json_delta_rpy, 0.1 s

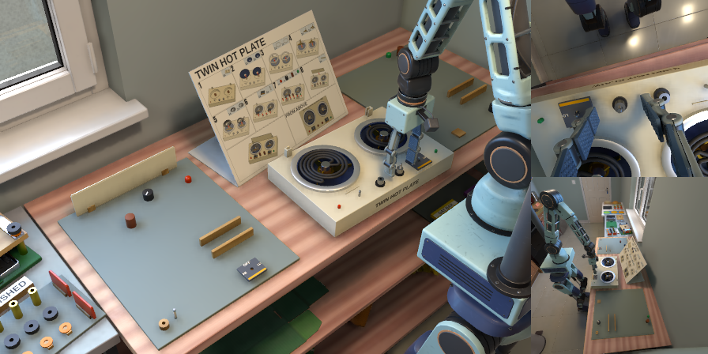R 335 -65 98, 0 -1 -100, 0 100 -1, 65. Base. Camera -357 913 1085, 58 -47 -67, -64 -77 -1

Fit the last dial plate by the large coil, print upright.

{"arm": {"position": {"x": 0.6, "y": 1.0, "z": 5.7}}}
